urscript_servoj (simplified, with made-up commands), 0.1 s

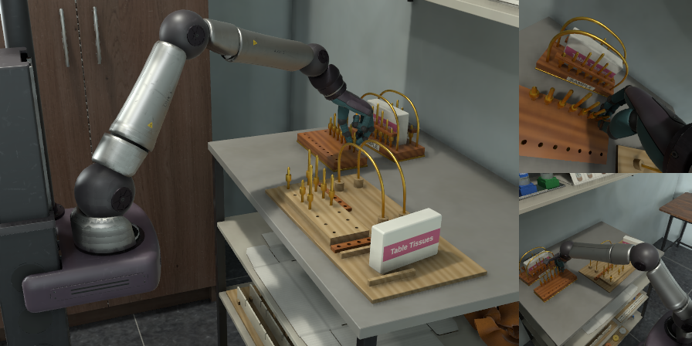R joints -28 39 -13 68 -16 42 39, 695 185 61, 0 -3 -100, 98 -18 0, 5, tips 14 36 124, 24 56 125, 6 57 125, -11 43 56, -22 41 51. Torso joints 503. Base. Camera -50 -1226 668, 30 86 -41, 94 -33 0
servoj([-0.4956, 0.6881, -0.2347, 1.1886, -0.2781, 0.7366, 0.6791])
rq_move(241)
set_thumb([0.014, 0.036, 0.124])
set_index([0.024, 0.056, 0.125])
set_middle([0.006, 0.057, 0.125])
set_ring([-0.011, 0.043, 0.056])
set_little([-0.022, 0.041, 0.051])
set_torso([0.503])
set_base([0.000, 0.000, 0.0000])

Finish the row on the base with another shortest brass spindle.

servoj([-0.4963, 0.6898, -0.2359, 1.1932, -0.2786, 0.7294, 0.6821])
rq_move(231)
set_thumb([0.014, 0.033, 0.124])
set_index([0.024, 0.059, 0.125])
set_middle([0.006, 0.060, 0.125])
